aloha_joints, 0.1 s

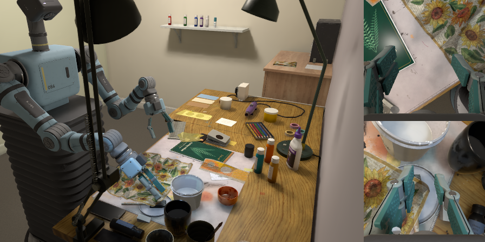R joints 42 -6 63 -1 -62 -29, 652 -144 64, 69 9 -72, 42 -87 28, 30. L joints 28 3 110 17 -110 -26, 487 178 105, 45 -21 -87, -56 -83 -9, 80. Torso joints 284. Camera 1060 -776 670, -41 81 -42, 89 45 1
[0.493, 0.059, 1.919, 0.292, -1.916, -0.462, 0.67, 0.737, -0.109, 1.102, -0.017, -1.080, -0.512, 0.25, 0.284]

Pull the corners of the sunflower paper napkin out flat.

[0.493, 0.061, 1.917, 0.294, -1.915, -0.462, 0.67, 0.738, -0.100, 1.061, -0.008, -1.037, -0.518, 0.25, 0.284]
